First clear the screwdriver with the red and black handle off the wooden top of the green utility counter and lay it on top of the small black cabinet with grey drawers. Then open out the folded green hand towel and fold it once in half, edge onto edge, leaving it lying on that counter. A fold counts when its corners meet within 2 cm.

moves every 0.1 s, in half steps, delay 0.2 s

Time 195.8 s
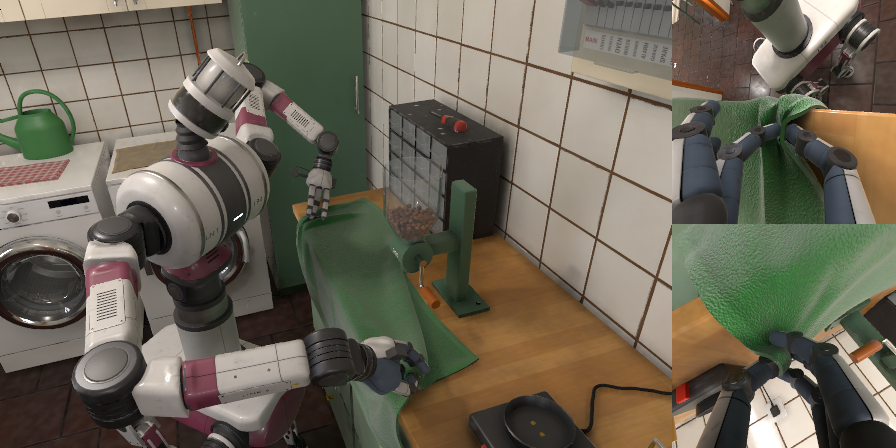C530 R524677419563563545481457588000t500496645i523494643m500513649r477494643e408640384 L469685596472580447473547584002t500510643i523423645m500490645r477417643e423592647

L503480532513502510500t500497499
L503480532513502510500i500499500m500508497
L502482534512502512500r500501500
L503482532513502510500
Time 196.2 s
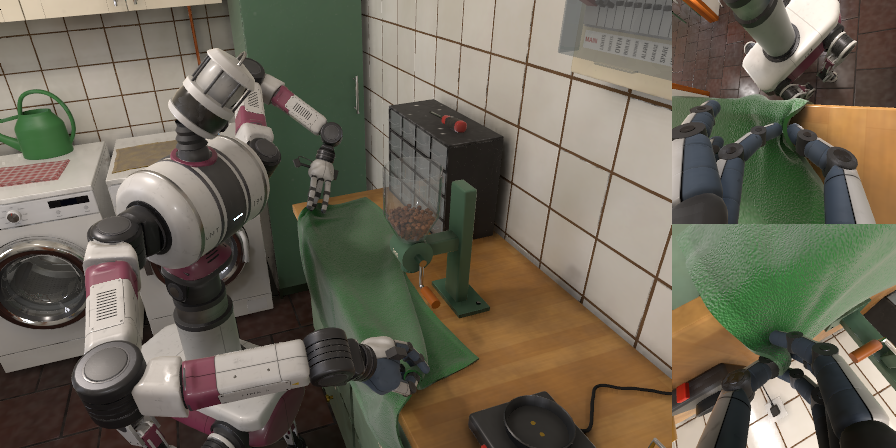C530 R524677419563563545481457588000t500496645i523494643m500513649r477494643e408640384 L470680603466582454472538588003t500511643i523423645m500491646r477420645e425588646

L502484525511502509500r500501500
L500490515t500496499
hold
L501502503502500501500
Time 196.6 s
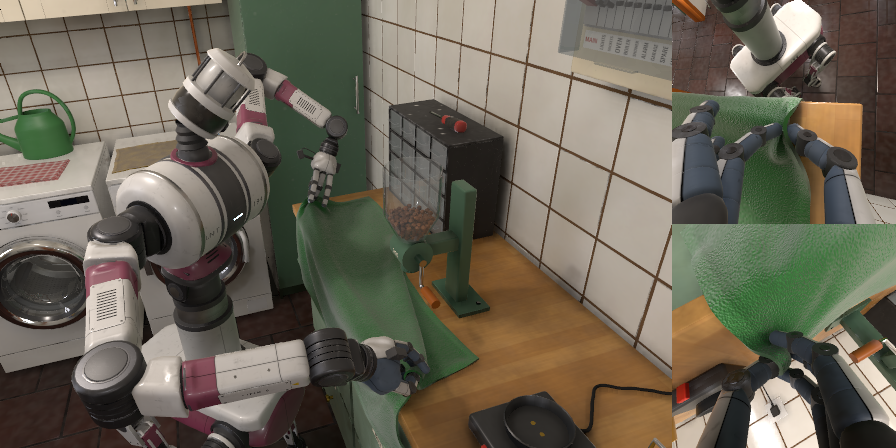C530 R524677419563563545481456588000t500496645i523494643m500513649r477494643e408640384 L470676609460583461471528591003t500511644i523422645m500491646r477422645e427586644

hold
L501500498
hold
hold
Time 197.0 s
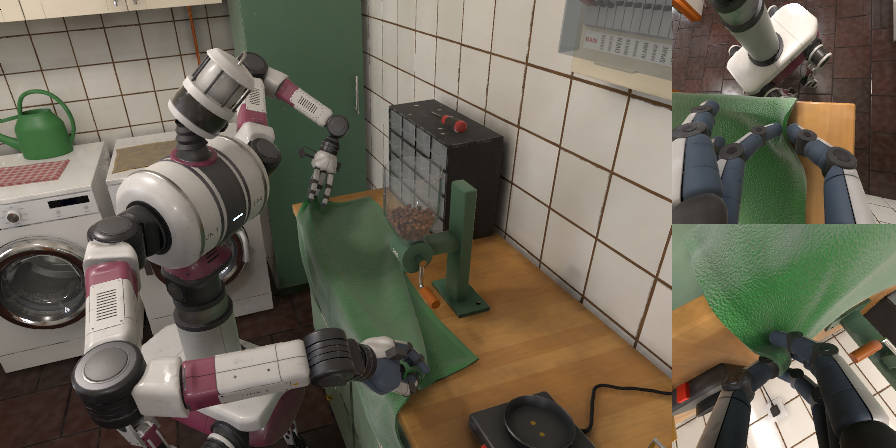C530 R524677419563563545481456588000t500496645i523494643m500513649r477494643e408640384 L470676609459583462470527592002t500511644i523422645m500491646r477422645e428585644

hold
hold
hold
hold
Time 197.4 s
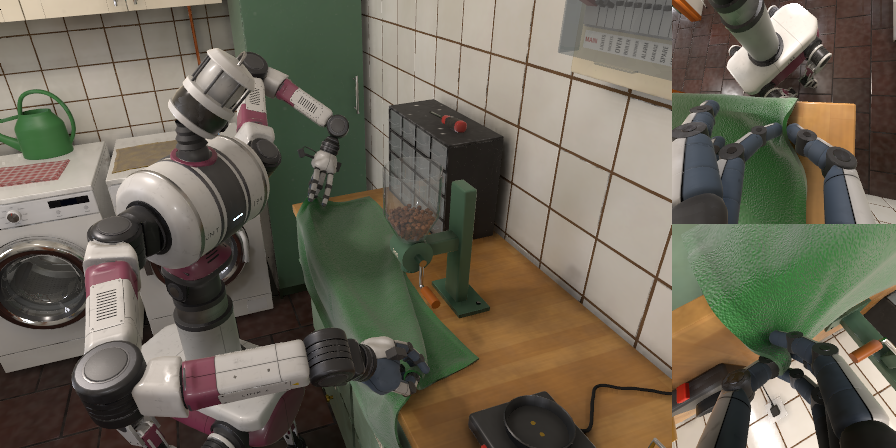C530 R524677419563563545481456588000t500496645i523494643m500513649r477494643e408640384 L470676609459583462470527592002t500511644i523422645m500491646r477422645e428585644

hold
hold
hold
hold
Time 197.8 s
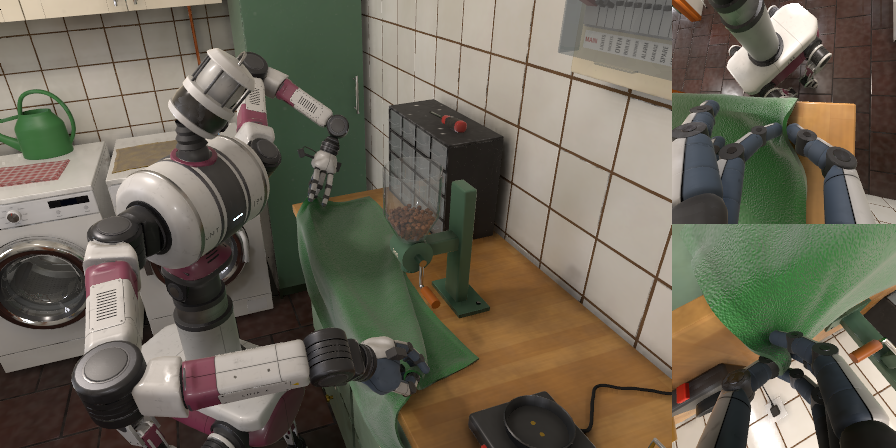C530 R524677419563563545481456588000t500496645i523494643m500513649r477494643e408640384 L470676609459583462470527592002t500511644i523422645m500491646r477422645e428585644

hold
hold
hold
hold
